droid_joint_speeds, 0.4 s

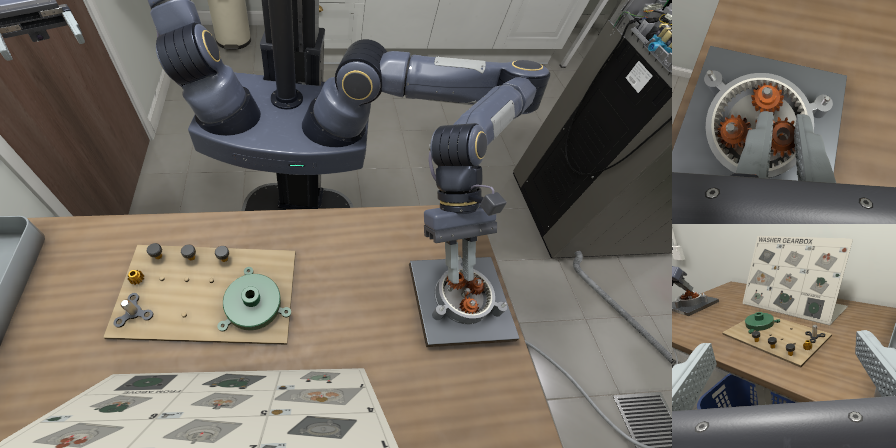R joints -10 -36 -69 113 37 86 66, 229 -391 1132, 74 66 -12, 67 -74 4, 110. L joints 80 64 100 112 69 -74 53, 511 411 952, 62 21 -76, 32 -95 0, 17. Torso joints 479. Base. Camera 842 196 1543, -57 -2 -82, -10 99 5

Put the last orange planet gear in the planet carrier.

[0.00, 0.00, 0.00, 0.00, 0.00, 0.00, 0.00, 0.00, 0.02, 0.07, -0.11, 0.04, -0.12, 0.07, 0.05, 1.00, 0.000, 0.000, 0.000, 0.000]
